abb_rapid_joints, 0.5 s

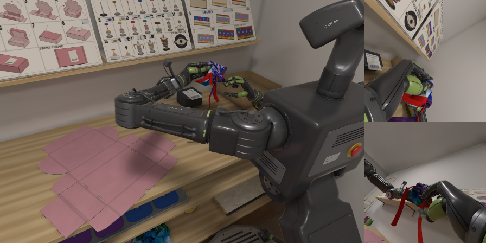R joints 18 17 -16 95 138 -50 -93, 484 -30 1001, 34 94 -9, 4 9 100, 29, tips 15 25 124, 24 69 125, 6 69 125, -10 40 66, -21 39 60. L joints 89 49 -103 93 37 34 146, 525 52 1102, -30 -94 17, -95 30 -1, 0, tips 16 -41 124, 24 -51 125, 6 -49 123, -13 -55 122, -24 -58 109. Torso joints 374. Base. Camera -291 546 1466, 75 -34 -57, -40 -91 2
T_ROB_R: MoveAbsJ [18.0,16.6,-15.7,94.8,138.3,-49.7,-93.4], vmax, fine, tool0;
T_ROB_R: g_MoveTo 29.2;
T_ROB_R: Set_thumb [15.1,24.9,123.9];
T_ROB_R: Set_index [23.6,68.9,125.4];
T_ROB_R: Set_middle [6.1,69.2,125.2];
T_ROB_R: Set_ring [-10.2,40.0,65.8];
T_ROB_R: Set_little [-21.4,38.6,59.5];
T_ROB_L: MoveAbsJ [89.1,49.2,-103.0,93.1,37.2,33.8,145.8], vmax, fine, tool0;
T_ROB_L: g_MoveTo 0.0;
T_ROB_L: Set_thumb [15.5,-40.8,123.6];
T_ROB_L: Set_index [23.9,-51.0,125.3];
T_ROB_L: Set_middle [5.6,-48.7,123.3];
T_ROB_L: Set_ring [-12.8,-55.3,121.6];
T_ROB_L: Set_little [-23.6,-57.9,108.9];
Set_torso [373.7];
Set_base [0.0,0.0,0.0];

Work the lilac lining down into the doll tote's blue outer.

T_ROB_R: MoveAbsJ [20.6,13.3,-18.1,93.2,135.7,-47.3,-93.3], vmax, fine, tool0;
T_ROB_R: g_MoveTo 29.9;
T_ROB_R: Set_thumb [15.0,25.1,124.5];
T_ROB_R: Set_index [23.7,69.2,125.4];
T_ROB_R: Set_middle [6.0,69.4,125.2];
T_ROB_R: Set_ring [-10.5,40.2,65.9];
T_ROB_R: Set_little [-21.1,38.6,59.5];
T_ROB_L: g_MoveTo 0.3;
T_ROB_L: Set_thumb [21.2,-80.8,99.0];
T_ROB_L: Set_index [17.5,-29.5,113.6];
T_ROB_L: Set_middle [4.4,-32.1,112.5];
T_ROB_L: Set_ring [-12.7,-55.3,121.9];
T_ROB_L: Set_little [-22.6,-58.3,108.7];
